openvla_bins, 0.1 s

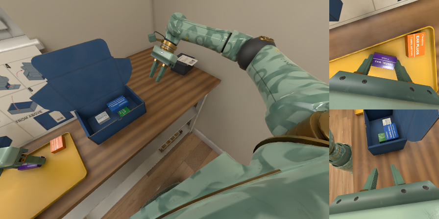R -46 -151 511, -45 80 39, -68 -59 43, 37. L -473 189 386, -2 51 86, 98 -15 11, 59. Base. Camera 1242, 0 -60 -80

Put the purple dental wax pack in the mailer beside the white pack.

128 128 128 128 128 128 85 128 118 116 128 126 125 125 128 128 128
